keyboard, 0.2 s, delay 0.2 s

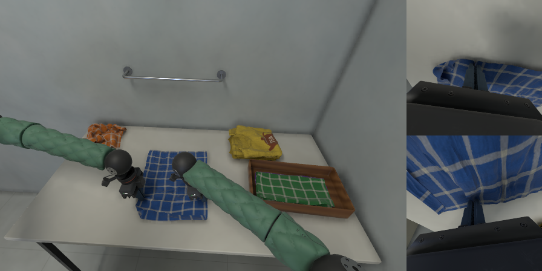R 17 729 478, 35 94 -2, 5 0 100, 3. L -239 730 480, 21 98 -1, 5 0 100, 3. Base. Camera 745, 1 64 77, 100 -2 0

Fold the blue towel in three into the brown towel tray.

R> d1 r13 w1 i1 z2 L> d1 r13 w3 z3
